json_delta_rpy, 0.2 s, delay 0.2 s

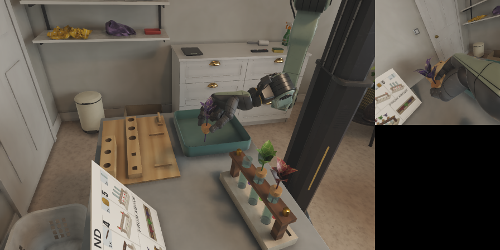R 424 338 249, 53 64 -56, 78 -63 2, 15, tips 20 32 149, 21 79 150, 8 53 80, -14 51 71. Base. Camera 459 975 671, 4 -83 -56, -100 -7 3

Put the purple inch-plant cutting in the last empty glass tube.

{"arm": {"position": {"x": -43.1, "y": 13.4, "z": -0.6}, "rotation": {"roll": 0.0, "pitch": -0.1, "yaw": 0.4}, "grip": 0.00, "middle": {"middle_x": 0.0, "middle_y": -0.1, "middle_z": 1.8}, "ring": {"ring_x": 0.0, "ring_y": -0.5, "ring_z": 2.0}}}
